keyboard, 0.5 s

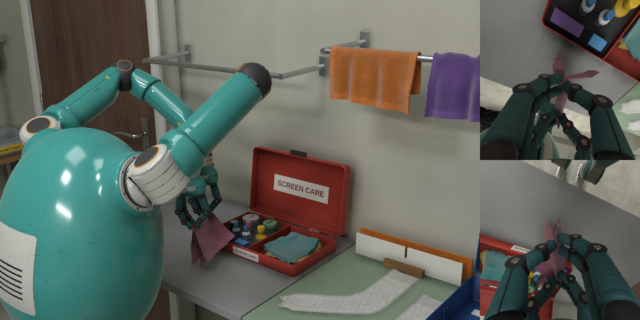R -157 694 1596, 1 100 4, -95 -1 30, 0, tips 0 -14 145, 12 4 146, -12 2 147. L -128 693 1671, 0 100 -3, 95 -1 -31, 0, tips 0 9 144, 12 -4 145, -12 -4 146. Base. Camera 846, -1 31 95, 100 4 0

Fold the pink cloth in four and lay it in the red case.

R> d7 r10 s7 q17 L> a14 r10 s4 q17
